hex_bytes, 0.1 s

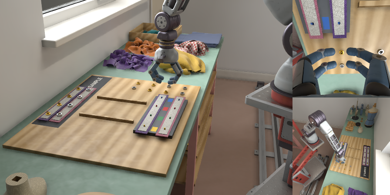R 81 517 1313, 0 100 0, -96 0 28, 25, tips 19 -21 131, 18 20 130, -18 20 130, -18 -20 130. Base. Camera 581, 0 41 91, 100 0 0

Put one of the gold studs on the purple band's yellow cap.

79D809801800800800CD0800800800800800800800800800800800800800800800
